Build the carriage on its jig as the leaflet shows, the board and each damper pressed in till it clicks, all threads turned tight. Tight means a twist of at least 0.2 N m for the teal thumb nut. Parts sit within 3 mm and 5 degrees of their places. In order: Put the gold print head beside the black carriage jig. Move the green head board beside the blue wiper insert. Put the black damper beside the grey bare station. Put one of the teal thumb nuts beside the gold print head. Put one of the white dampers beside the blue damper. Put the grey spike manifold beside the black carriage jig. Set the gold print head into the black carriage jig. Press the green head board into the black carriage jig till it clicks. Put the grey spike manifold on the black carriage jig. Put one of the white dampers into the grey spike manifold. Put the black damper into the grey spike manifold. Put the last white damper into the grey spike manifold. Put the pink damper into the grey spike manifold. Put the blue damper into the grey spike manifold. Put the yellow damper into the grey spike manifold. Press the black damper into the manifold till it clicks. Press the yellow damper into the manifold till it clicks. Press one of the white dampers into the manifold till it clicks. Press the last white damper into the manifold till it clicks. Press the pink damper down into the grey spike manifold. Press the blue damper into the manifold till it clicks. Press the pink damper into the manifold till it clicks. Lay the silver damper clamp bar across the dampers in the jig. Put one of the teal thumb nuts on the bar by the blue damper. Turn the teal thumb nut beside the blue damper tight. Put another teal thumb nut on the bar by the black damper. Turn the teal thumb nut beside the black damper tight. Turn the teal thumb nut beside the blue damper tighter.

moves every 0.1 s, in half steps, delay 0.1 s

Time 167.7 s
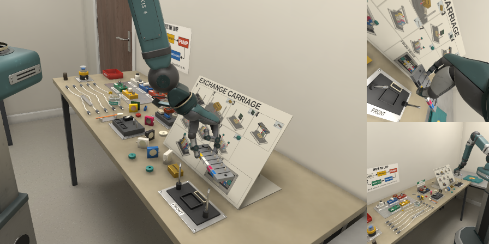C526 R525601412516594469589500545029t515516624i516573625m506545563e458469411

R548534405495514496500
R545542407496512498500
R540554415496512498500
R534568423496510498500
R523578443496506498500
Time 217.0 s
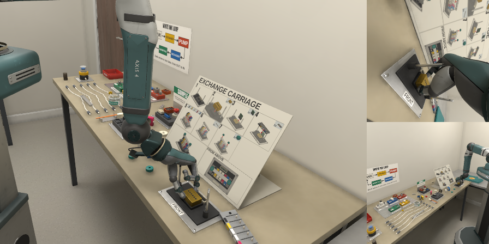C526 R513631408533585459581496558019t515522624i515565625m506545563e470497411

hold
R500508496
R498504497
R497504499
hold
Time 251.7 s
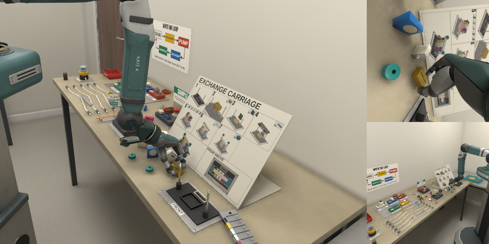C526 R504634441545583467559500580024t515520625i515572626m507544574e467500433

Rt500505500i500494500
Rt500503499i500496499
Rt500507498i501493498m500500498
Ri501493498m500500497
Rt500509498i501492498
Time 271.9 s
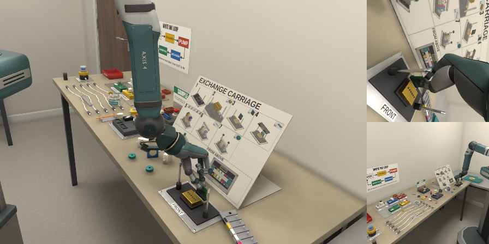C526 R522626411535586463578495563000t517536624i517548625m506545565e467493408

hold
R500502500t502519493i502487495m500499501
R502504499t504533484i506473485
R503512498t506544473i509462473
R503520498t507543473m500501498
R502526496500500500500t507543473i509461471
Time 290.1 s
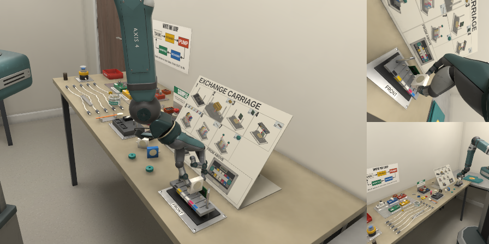C526 R516616403525589463583500556023t516521624i515572625m507545563e463481403

R500502500499500498500
R498504501498498497500
R498506501498498497500
R498508501498498497500
R500510500
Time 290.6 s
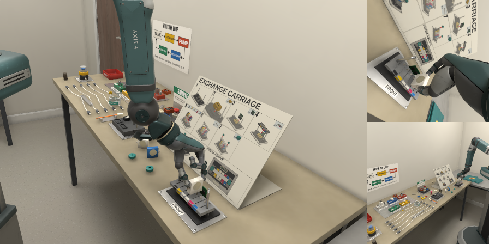C526 R516617403527589462582499557023t516521624i515572625m507545563e463482403

R500512500
R500514500
R498512501
R498506501
R500502500
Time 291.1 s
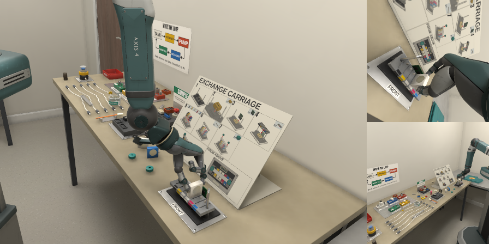C526 R516620403528588462582498557023t515521624i515572625m507545563e465485403

hold
hold
R500500500t500505499i501494499
Rt500502500i500498500
R500498500t500499500i500501500
R500496500t500497500i500503500
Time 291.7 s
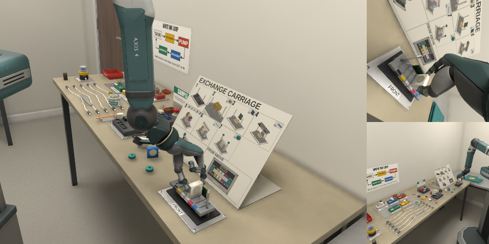C526 R516620403528588462582498557023t515520624i515572626m507545563e465485403

R498488501t500495500i500505500
R494478506t500490500i500510500m500499505
R482478528502496496500t500493500i500508500m500498507
R467482552505492492500t500496500i500504500m500498508
R451490579508488490500m500500506
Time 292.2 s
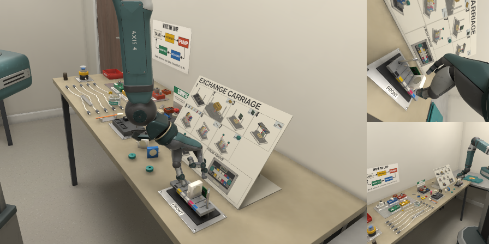C526 R514616406530588463581497558036t515512624i515581626m507543567e463482404

R442496594512486490500m500501504
R440502603513484491500m500501503
R442506606516484495500
R446508608516484499500
R451508610515484505500
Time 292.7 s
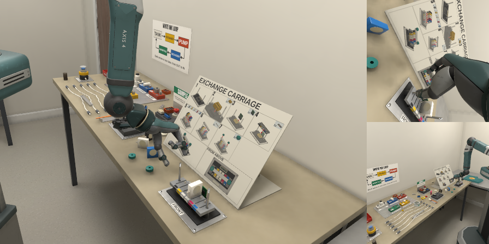C526 R500615431540589477572484567037t515511624i515582626m507544574e461483421

R453508611515486509500
R454508613516488514500
R456508614514490517500
R458510612510490522500
R459510614508494528500
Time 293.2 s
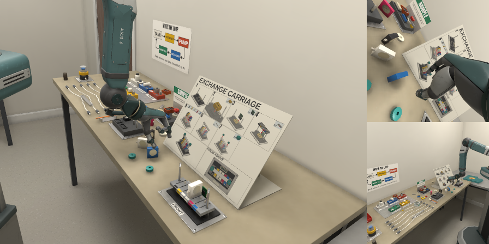C526 R488618460533594494565481573037t515511624i515582626m507544574e453484439

R459510614507496529500
R461512610504498528500
R466514598501500528500
R474518574500502522500
R482520550500502514500
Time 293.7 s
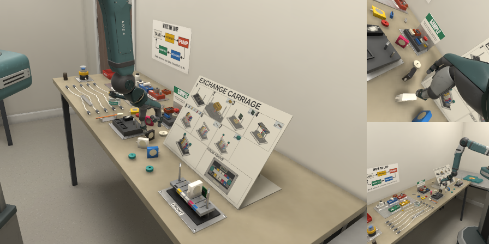C526 R477621489509600499566495575037t515511624i515582626m507544574e443484453

R488514526
R495504510499500503500
hold
hold
R500512500t500505500i500495500
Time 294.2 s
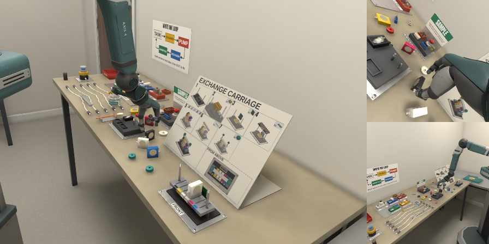C526 R475624496501600498567500574037t515511624i515582626m507544574e441487456

R500524500501498497500
R502526499t500505500i500495500
R502520499t500504500i500494500
R500512500t500504500i500494500
R500506500t500504500i500493500
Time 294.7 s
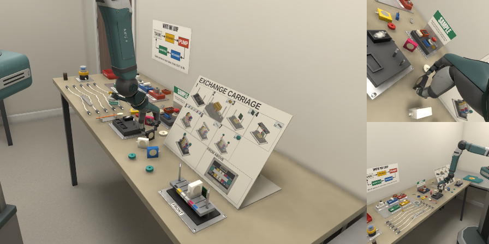C526 R475629496503600498567499575028t515517624i515576626m507544574e442491457

Rt500504500i500493500
Rt500501500i500497500
Rt500504499i501495498m500500499
Rt500507499i501493498m500500497
R498502501497498499500
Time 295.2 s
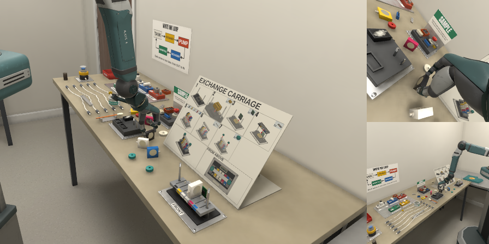C526 R475630496503600499567499575024t515519625i515571626m507544574e442492457

R498504501493486493500t501508499i501493499m500500497
R497504502489474486500m500500497
R496504500485468481500m500500497
R496506500486464478500
R494506502487464475500t500507499m500500497
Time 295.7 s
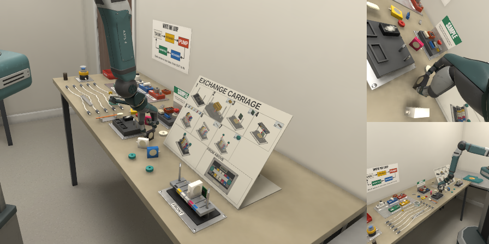C526 R475630496512599492554500584023t516520624i515570625m507544569e441492458

R494506502488464474500
R493504500491464470500
R493504500492466469500m500501498
R496504500495478482500
hold
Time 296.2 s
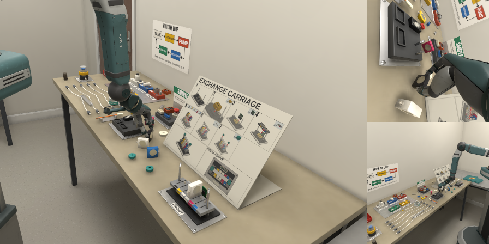C526 R474631496540591491523499597023t515520624i515570625m507544566e440494460

hold
R502500499500500500500
R502492499
R502480499
R502460496500502500500
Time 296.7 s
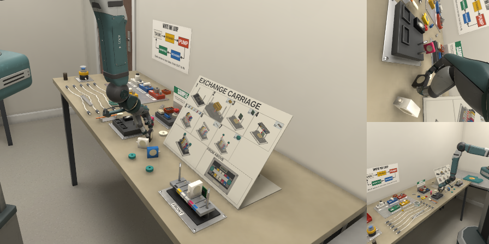C526 R474630496543590491520500598023t515520624i515570625m507545565e440494460

R507442486500504500500
R519432459501510502500
R532430432501518502500
R542438414501522502500
R547448403499524503500
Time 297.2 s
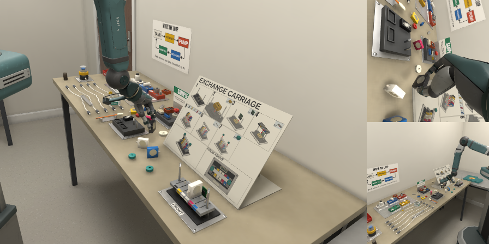C526 R478615488541590489527499596023t515520624i515570625m507545565e440480453

R550456397499528503500
R550460392501530502500
R550464389501530502500
R552466388499530503500
R552470388499530503500
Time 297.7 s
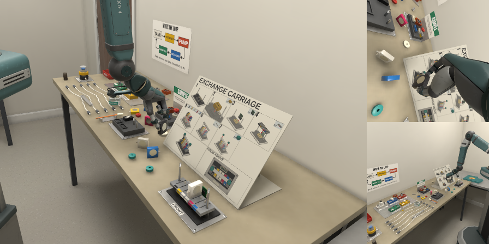C526 R490603460535591480551499586023t515520624i515570625m507545565e445467435

R552472388501530502500
R551478387501532502500
R550486385501532502500
R547508389501530502500
R541532400501528502500
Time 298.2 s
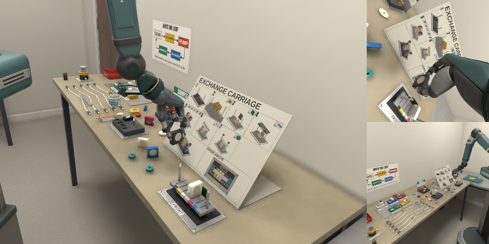C526 R504597428525593472575499566023t515520624i515570625m507545565e450462414

R530562428501520502500
R516582459500512500500
R507578481
R500558493
R498530497
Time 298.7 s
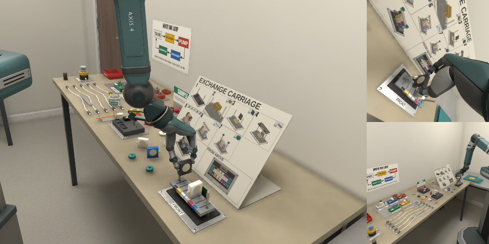C526 R509613415520593470583500556023t515520624i515570625m507545565e460476409

R500510500
hold
hold
R497502502
R497504502500498500500
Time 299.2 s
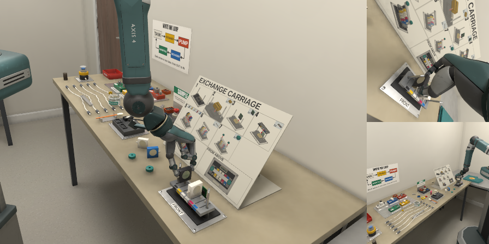C526 R509617415521593470583500556023t515520624i515570625m507545565e462479409

R496506505499498498500
R498508504
R499510503
R500512500
R500514500t502507499
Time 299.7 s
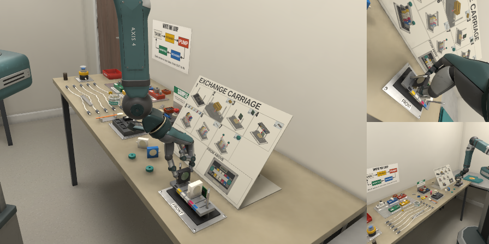C526 R508619416522593470582499557023t515520624i515570625m507545565e462481410

R500512500
R500506500
hold
hold
R500502500t501505499i500494499
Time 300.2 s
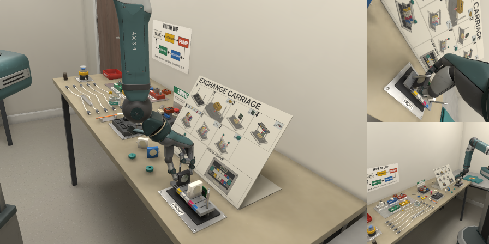C526 R508621415522593470582499557023t516520624i515570625m507545565e463483410

R500500500t500502500i500498500
Rt500499500i500501500
R500498500t500497500i500503500
R500492500t500495500i500505500
R498486501t500489500i501514500m500499504
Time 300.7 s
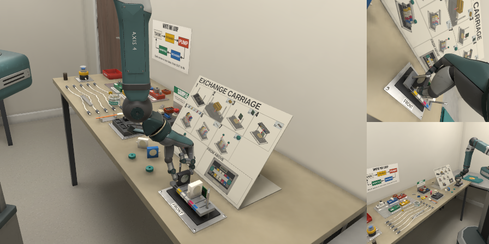C526 R508620415522593470582499557026t515518624i515572626m507545565e463483410

R494478509506504498500t500493500i501511500m500499507
R487474520514510496500t500496500i500507500m500499507
R472482542528518489500m500500505
R456494564545526485500
R445504578558528487500m500500502
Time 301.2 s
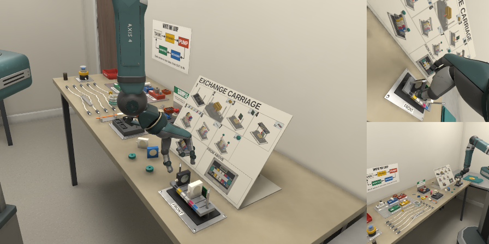C526 R504615422524595483587486547039t515510624i515584626m507544573e461481415

R441508586565528489500
R440512588567524497500
R440512588569520503500
R441514590566518510500
R441516590565514516500
